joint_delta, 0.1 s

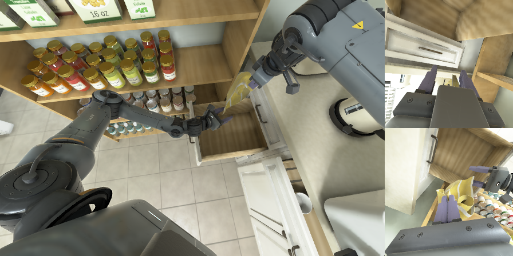R joints 113 5 -106 67 -72 17 79, 624 2 1025, 25 13 -96, -94 28 -21, 5. L joints 54 41 -98 107 27 -37 -116, 568 41 824, 84 -44 -31, 44 89 -8, 56. Torso joints 562. Base. Head 31 69. Camera 208 29 1429, 31 19 -93, 52 -85 0

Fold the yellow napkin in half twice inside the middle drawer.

R506497488502508509563502 L495506510493497507528500 B500500500
